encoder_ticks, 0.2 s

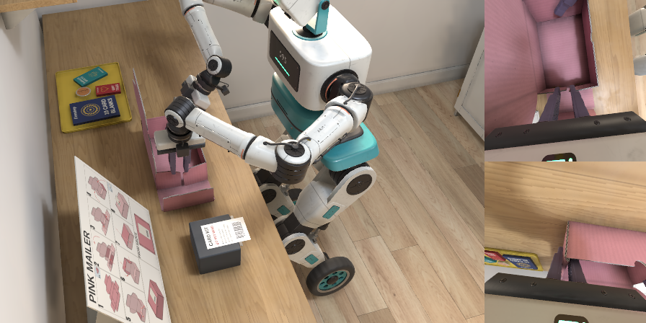R joints 111 26 -119 127 -128 76 -65, 482 -104 40, 66 -4 -75, 8 100 1, 13. L joints 95 35 -86 87 -80 87 -43, 516 126 80, 2 -21 -98, -100 9 -4, 25. Torso joints 267. Base. Camera 748 1175 1199, -26 -65 -72, -93 37 1
3314,2345,693,3497,597,2912,1312,13,3126,2447,1067,3035,1140,3032,1560,25,267,0,0,2048

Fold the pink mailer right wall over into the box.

3307,2344,687,3486,603,2904,1301,10,3112,2437,1055,3018,1140,3037,1552,25,265,0,0,2048
